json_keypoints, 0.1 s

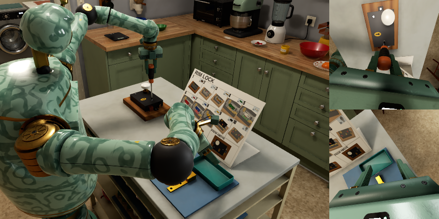R 541 -142 174, 58 1 -81, 0 -100 -1, 70. L 469 462 239, 0 -1 -100, 100 2 0, 28. Base. Camera 188 -811 797, 23 82 -52, 96 -27 0
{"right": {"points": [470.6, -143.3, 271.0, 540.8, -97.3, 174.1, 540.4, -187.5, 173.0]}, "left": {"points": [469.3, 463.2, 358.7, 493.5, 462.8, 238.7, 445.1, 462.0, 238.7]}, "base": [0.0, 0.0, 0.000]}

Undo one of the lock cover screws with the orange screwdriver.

{"right": {"points": [471.0, -142.8, 270.9, 541.1, -96.9, 173.9, 540.7, -187.1, 172.8]}, "left": {"points": [469.1, 464.4, 355.2, 479.0, 463.6, 235.2, 459.0, 463.1, 235.2]}}
